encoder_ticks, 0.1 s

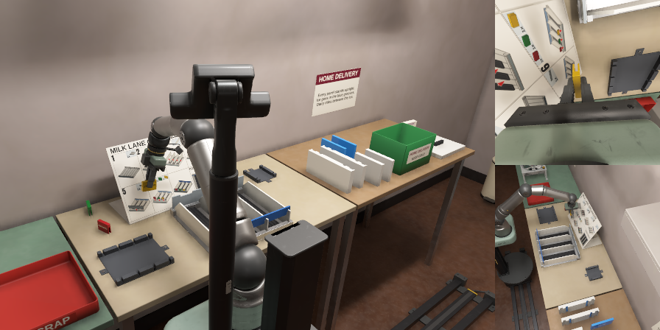R joints 6 42 -4 71 20 70 79, 666 -30 153, 2 27 -96, -100 10 0, 12. Torso joints 512. Base. Camera -597 528 917, 69 -57 -45, -61 -79 5
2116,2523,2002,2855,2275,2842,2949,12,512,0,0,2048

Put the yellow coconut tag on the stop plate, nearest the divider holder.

2169,2525,2000,2859,2274,2856,2879,0,512,0,0,2048
